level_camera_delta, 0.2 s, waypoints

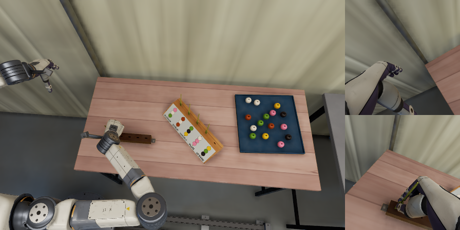R -323 1062 386, -29 96 5, 17 0 99, 0, tips 15 39 125, 16 53 126, 6 44 69, -10 40 61, -22 40 55. L -538 845 559, 0 100 0, 0 0 -100, 96, tips 15 12 123, 21 -106 124, 4 -106 125, -13 -107 122, -28 -104 102. Base. Camera 1151, -2 91 41, 100 2 0

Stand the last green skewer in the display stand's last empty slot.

R523480498500512500501t500506498i501493498m500500500r500501500l500500500 B500500500
